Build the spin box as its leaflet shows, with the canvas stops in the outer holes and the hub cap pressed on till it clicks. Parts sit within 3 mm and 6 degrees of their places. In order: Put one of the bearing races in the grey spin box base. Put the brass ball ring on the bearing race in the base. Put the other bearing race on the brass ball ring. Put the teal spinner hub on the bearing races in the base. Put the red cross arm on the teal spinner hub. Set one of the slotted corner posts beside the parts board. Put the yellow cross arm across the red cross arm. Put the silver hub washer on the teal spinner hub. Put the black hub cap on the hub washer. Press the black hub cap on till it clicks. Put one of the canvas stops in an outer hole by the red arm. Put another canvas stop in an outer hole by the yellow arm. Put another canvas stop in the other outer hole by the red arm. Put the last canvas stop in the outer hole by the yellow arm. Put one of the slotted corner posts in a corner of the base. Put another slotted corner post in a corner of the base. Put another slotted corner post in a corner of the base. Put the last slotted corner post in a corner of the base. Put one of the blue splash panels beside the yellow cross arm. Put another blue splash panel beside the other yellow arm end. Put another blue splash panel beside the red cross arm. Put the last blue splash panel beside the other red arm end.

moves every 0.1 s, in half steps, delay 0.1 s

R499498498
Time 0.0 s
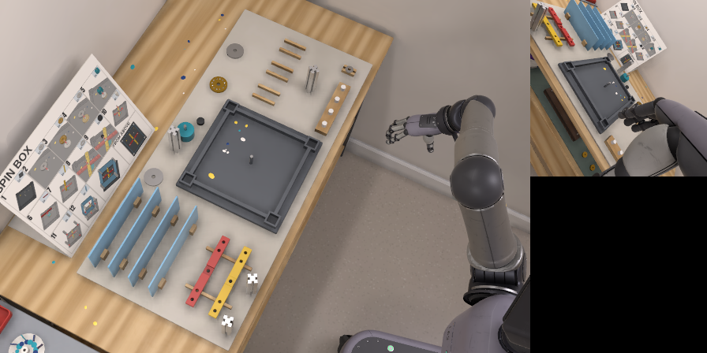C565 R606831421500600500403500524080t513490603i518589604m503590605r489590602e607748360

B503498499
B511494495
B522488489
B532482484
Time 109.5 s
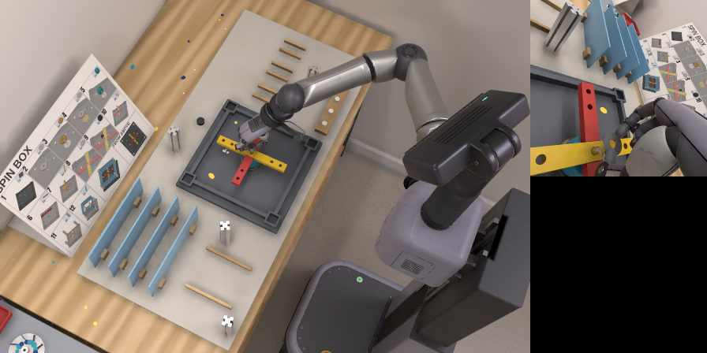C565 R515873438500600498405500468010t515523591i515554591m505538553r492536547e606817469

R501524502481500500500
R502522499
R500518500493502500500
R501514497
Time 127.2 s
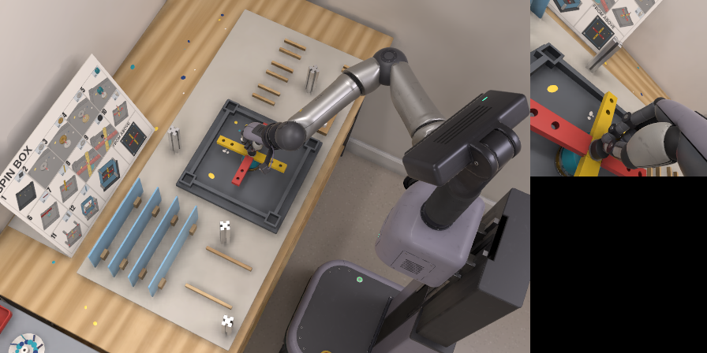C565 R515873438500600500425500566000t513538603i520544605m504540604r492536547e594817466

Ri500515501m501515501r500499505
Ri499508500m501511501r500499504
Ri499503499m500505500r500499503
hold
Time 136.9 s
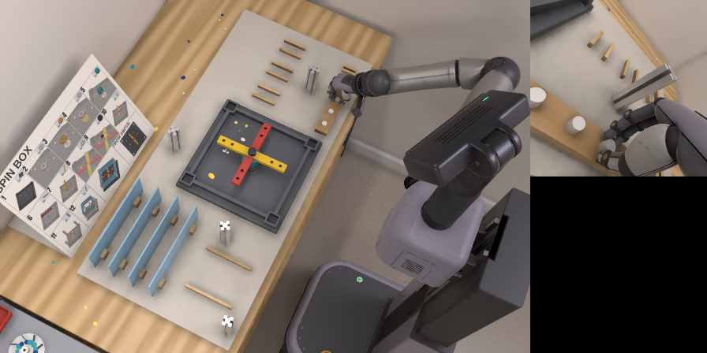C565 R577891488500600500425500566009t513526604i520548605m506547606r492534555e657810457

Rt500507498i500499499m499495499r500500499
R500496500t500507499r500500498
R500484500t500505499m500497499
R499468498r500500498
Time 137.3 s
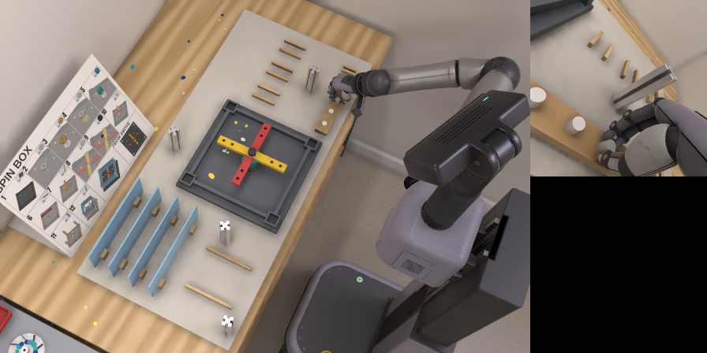C565 R577891488500600500425500566008t513526604i520548605m505546605r492534554e657810457

R495448496
R488434491t500505499r500501498
R470420481500496500500
R449416470499492498500
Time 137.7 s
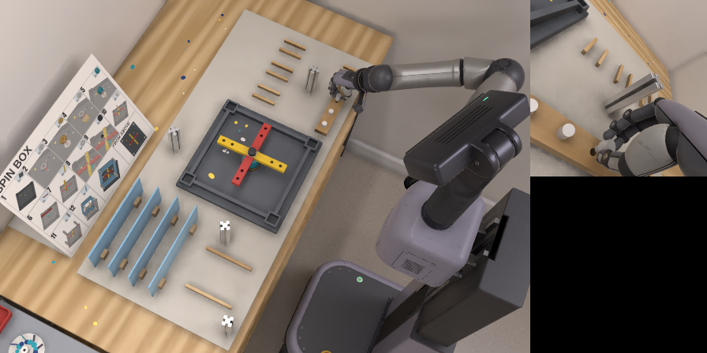C565 R576885488500600500425500566008t513526604i520548605m505546605r492534552e660809455

R425420456499490498500m500497499
R409434445500488500500r500500499
R398450438500486500500
R391462435500484500500m500496498
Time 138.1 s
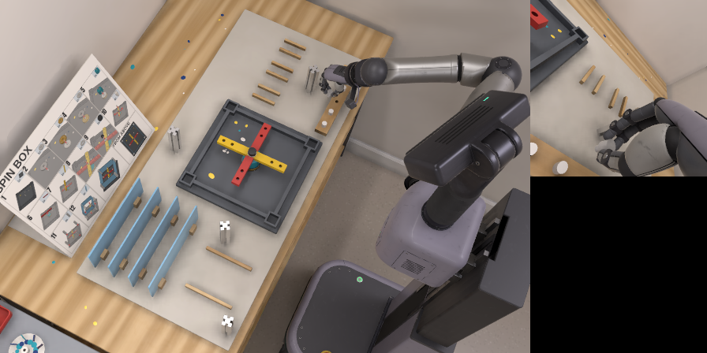C565 R566872482501600500422500562008t513526604i520548605m505546606r492535551e656809457

R387470432500484500500i499498499
R386478430498484501500
R386484430498484501500t500506498r500501499
R388490429500484500500i500498500
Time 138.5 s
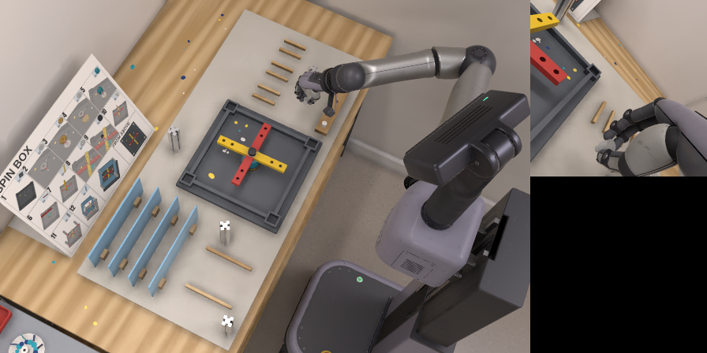C565 R548867472501600500417501555008t513526605i520548605m506546605r492534550e642810465

R392502432500484500500
R401514436500486500500m499496498e392510513
R425524452500490500500
R451530469501494502500
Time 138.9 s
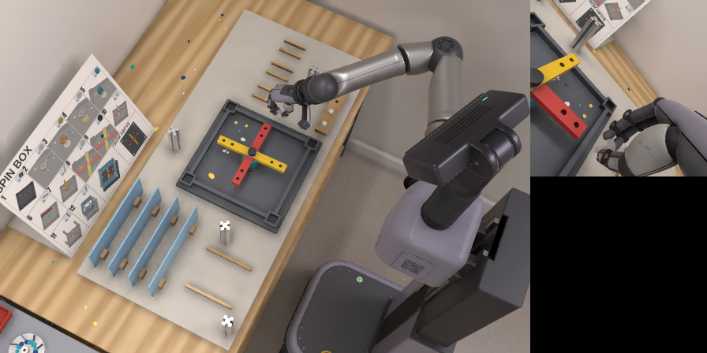C565 R531866461501600500412501548007t513527604i520548605m506546605r492535549e623810470

R475524482
hold
hold
hold
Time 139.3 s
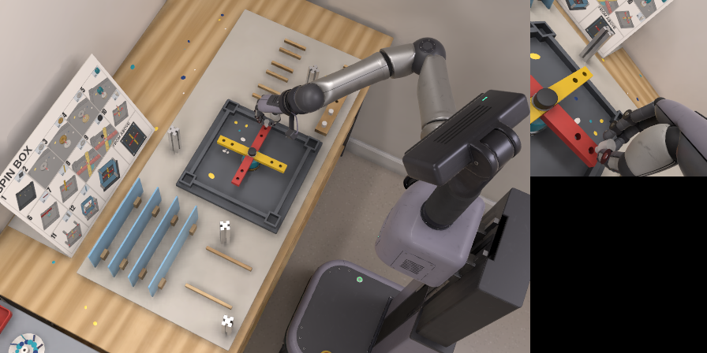C565 R524871457500600500411500545007t513527604i520548605m505546605r492535549e616812470

hold
hold
hold
R502498499
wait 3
R500504500501500502500
R500508500502500503500
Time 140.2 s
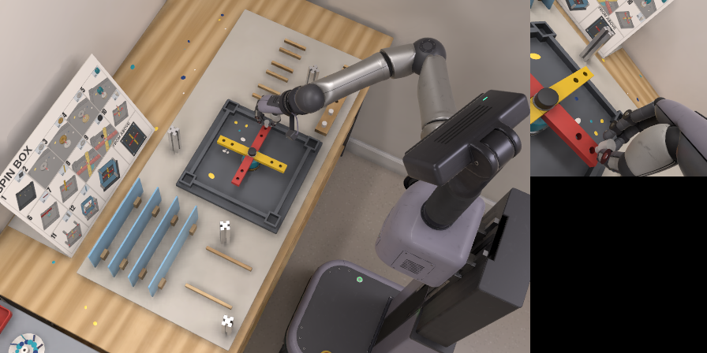C565 R524871457500600500411500545007t513527604i520548605m505546605r492535549e616812470

R500512500
R502512499
R502514499
R501514497
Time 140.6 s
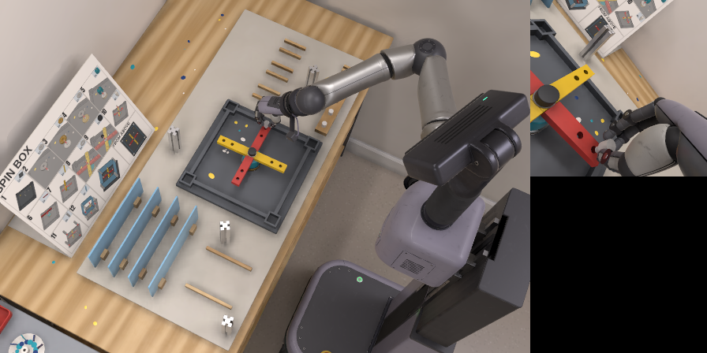C565 R524873457499600501411498545007t513527604i520548605m505546605r492535549e616812470

R499512498
R499510498
R500510496
R500508496
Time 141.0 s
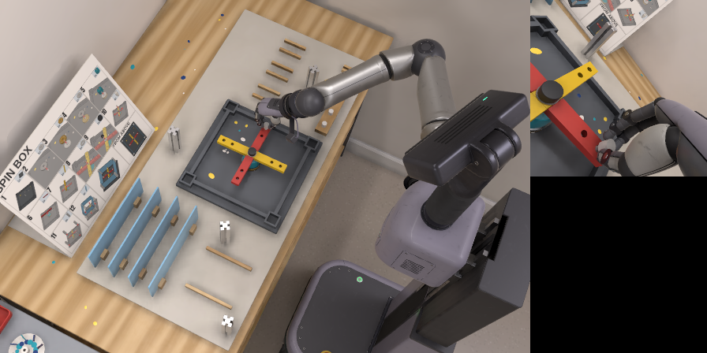C565 R524875457499600501411498545007t513527604i520548605m505546605r492535549e616813470

R500506496
hold
hold
hold
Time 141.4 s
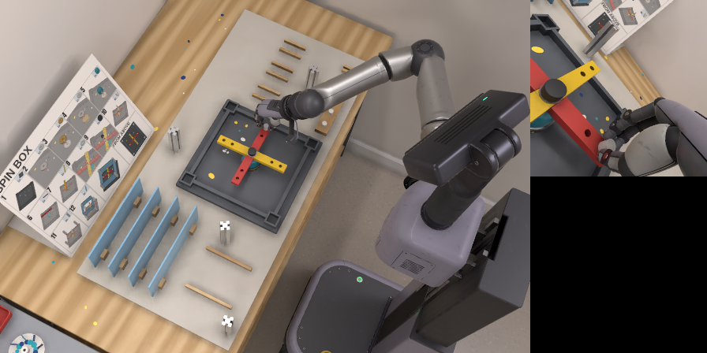C565 R524876457499600501411498545007t513527604i520548605m505546605r492535549e615813470

R501498497t500504499i499498499
R501496497t500501500i500499500m500499500
Rt500499500i500501500m500501500
R501492497t500498500i500502500m500502500
R502482499t500497500i500504500m500504500
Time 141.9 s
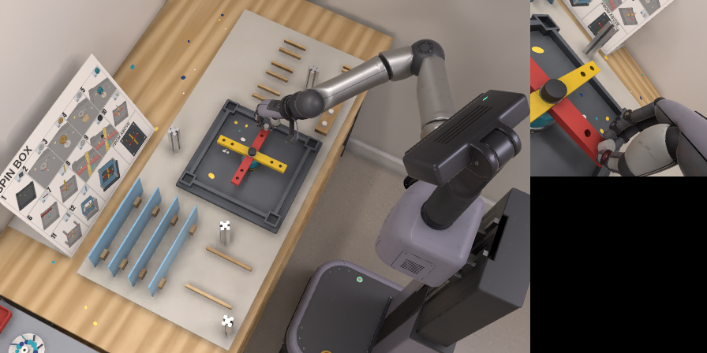C565 R524876457499600501411498545009t513525604i520548605m505547605r492535549e615813470

R508470502t500496500i500505500m500505500
R530466512t500494500i500509500m500511500r500499503
R559470525t500497500m500509500r500499504
R588486538r500499504
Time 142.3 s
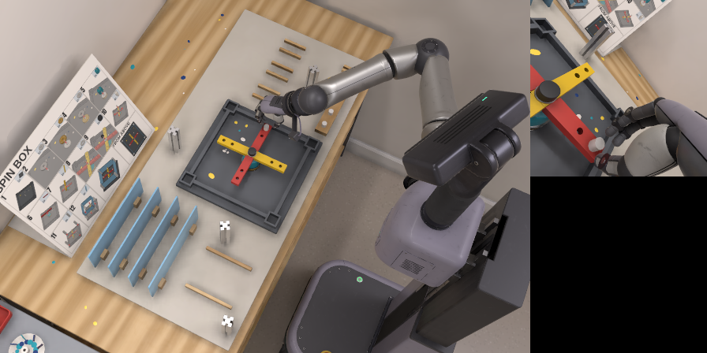C565 R527872458499600501411498545022t513520604i520555605m505555605r492535551e618812470

R608500548r500499503
R616512550499498498500
R619520550r500500502
R617526551
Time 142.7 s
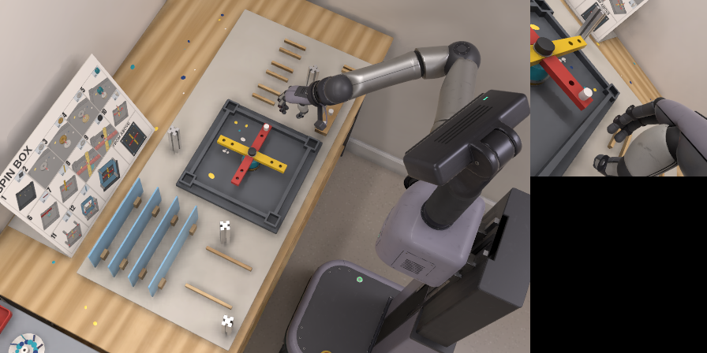C565 R544872466499600501411499545026t513520604i520559605m505559605r492534555e636811467

R617530551
R611536550
R602542546
R579546535
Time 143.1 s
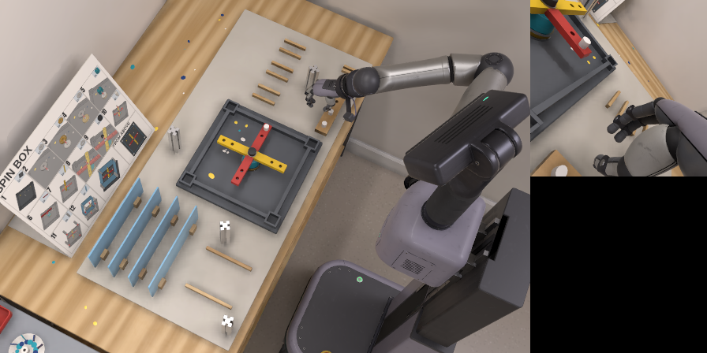C565 R563877474499600500410499544026t513520604i520559605m505559605r492534556e654810459

R551542523
R525530511501500497500
hold
hold
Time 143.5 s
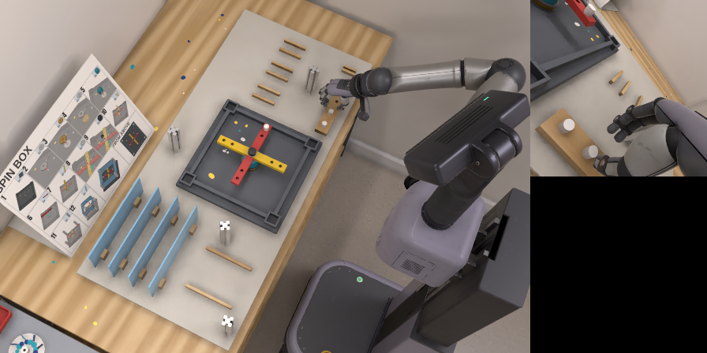C565 R572883478500600500410499545026t513520604i520559605m505559605r492534556e660809455

R499500498500500500500
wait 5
R497498499
hold
hold
hold
R498512497
R498526497
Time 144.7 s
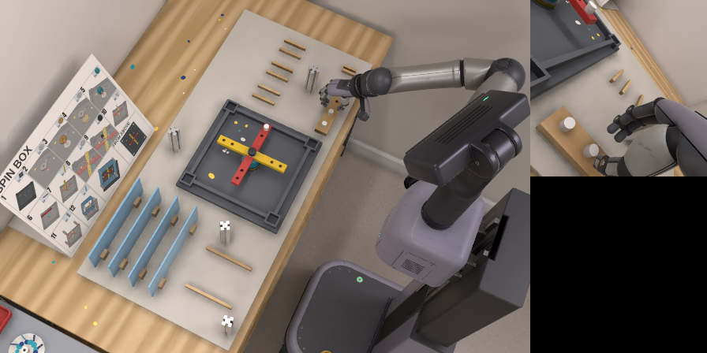C565 R572884479500600500410500544026t513520604i520559605m505559605r492534556e659809455

R498536497499500498500
R499538498
R498532497
R499522498
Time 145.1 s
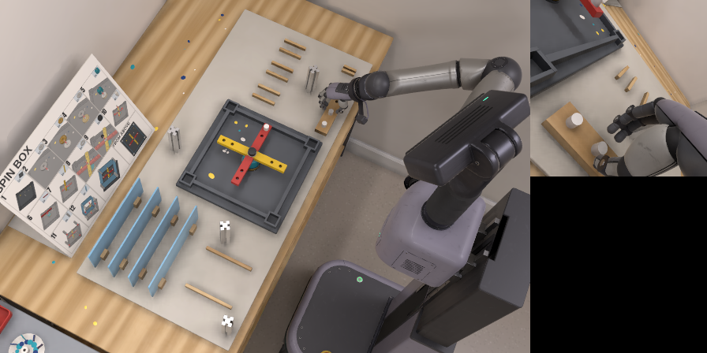C565 R571888478500600500410500544026t513520604i520559605m505559605r492534556e657810456

hold
hold
hold
hold
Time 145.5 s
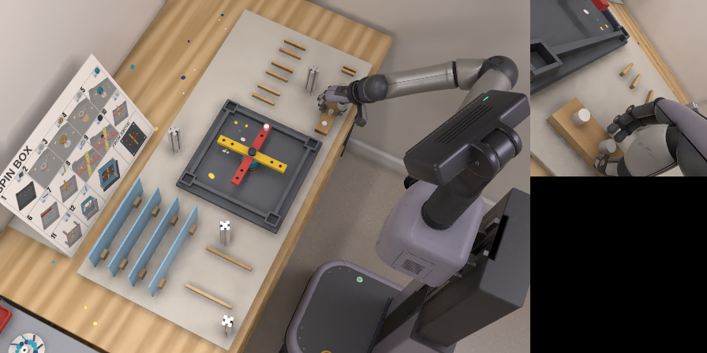C565 R571891478500600500410500544026t513520604i520559605m505559605r492534556e656810457

Rt500505500i500495500m500495500
hold
Ri500495500m500495500
Rt500504500i500495500m500495500
Ri500495500m500495500
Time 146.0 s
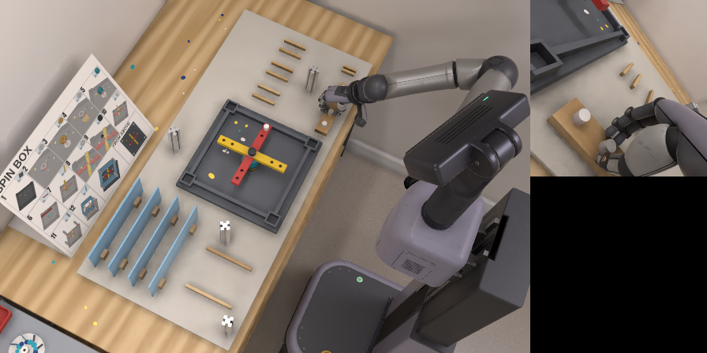C565 R571891478500600500410500544016t513525604i520553605m505553605r492534556e656810457

Rt500504500i500495500m500495500
Rt500504500i500495500m500495500
Rt499500500i500494500m500494500
Rt500502499i499499499m500499499
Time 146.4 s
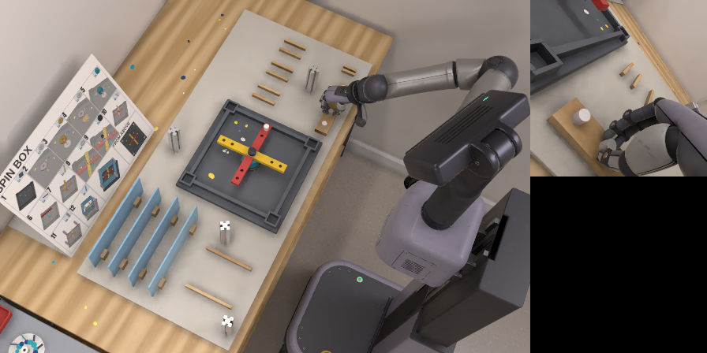C565 R571891478500600500410500544009t513527605i520548606m505548606r492534556e656810457

Rt500507498i499498499m500498498r500500498
R499492498t501510497
R499476498m500497499r500500497
R494456490500498500500i499496499
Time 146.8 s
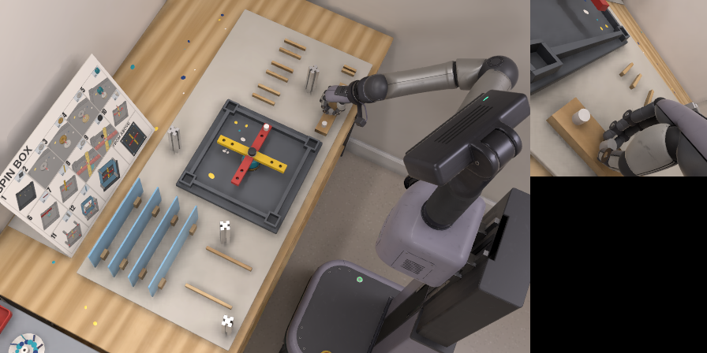C565 R571891478500600500410500545007t513528604i520548606m505548605r492534554e656810457

R485438479500492500500t500506498m500496498r500500498
R467432457500482500500t500506499r500500498
R447432431502470499500
R431440411502460499500r500500498
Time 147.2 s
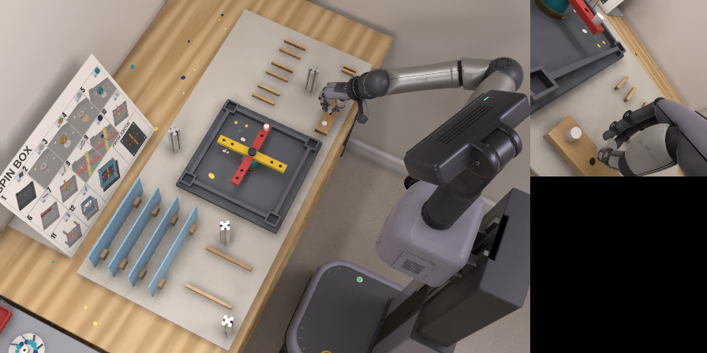C565 R569882474500600500408500540007t513528604i520548606m505548605r492534551e659809456

R421448398500454500500
R417456391500452500500
R416464390500450500500r500501499
R416468387500450500500
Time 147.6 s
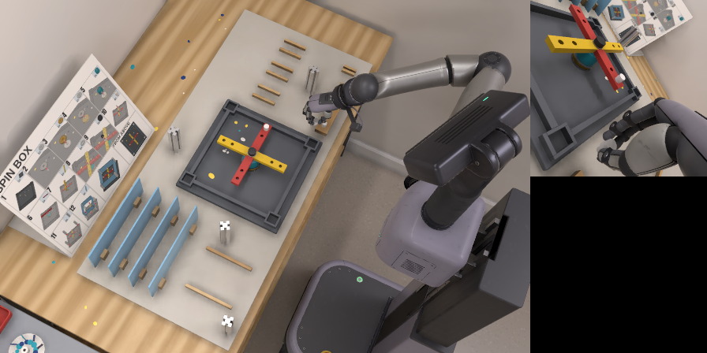C565 R556873458500600501401500515007t513528605i520548606m505548605r492534550e652810460

R416472390500450500500
R417476389498450501500
R418484393500452500500e389510529
R430496406500458500500
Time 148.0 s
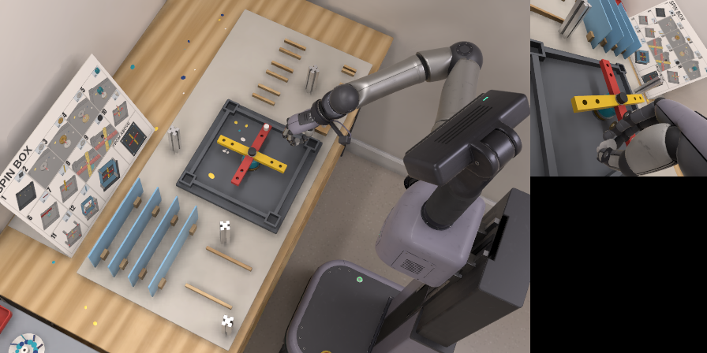C565 R542869440500600501401500487007t513528605i520548606m505548605r492535549e637810467

R447512427500468500500
R467516452498480501500
R483512475
R494506490
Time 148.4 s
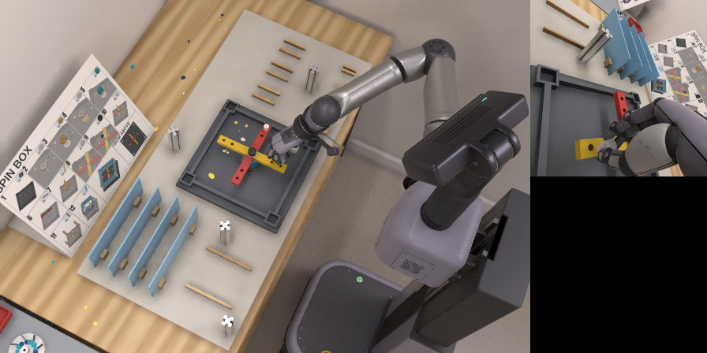C565 R534870429500600501405501470007t513528605i520548606m505548605r492535549e622812470

hold
hold
hold
R502504499496500498500
R503508501491500496500
